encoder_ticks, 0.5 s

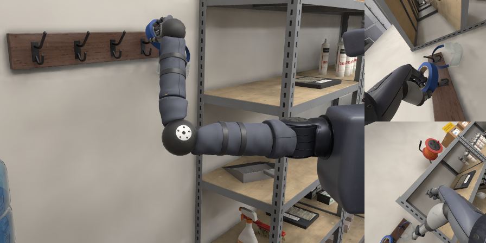R joints 103 49 -25 134 -112 77 -40, 336 -98 742, 30 95 9, 93 -31 17, 96, tips 15 -12 123, 21 106 124, 4 106 125, -13 107 122, -28 104 102. L joints 87 101 -29 97 91 -58 -64, 397 616 683, 73 65 -21, -69 68 -27, 10, tips 16 -32 124, 22 -57 125, 5 -57 126, -12 -63 121, -28 -53 110. Torso joints 874. Camera -882 602 730, 96 -6 -26, -6 -100 1
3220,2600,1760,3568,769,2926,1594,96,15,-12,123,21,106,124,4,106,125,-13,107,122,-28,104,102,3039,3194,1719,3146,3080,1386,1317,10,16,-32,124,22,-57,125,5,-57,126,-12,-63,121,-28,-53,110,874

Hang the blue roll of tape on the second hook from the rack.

3219,2601,1760,3568,769,2926,1594,96,15,-12,123,21,106,124,4,106,125,-13,107,122,-28,104,102,3030,3229,1585,3134,3109,1566,1241,0,17,-58,114,20,-42,119,4,-48,121,-12,-61,120,-28,-53,110,874
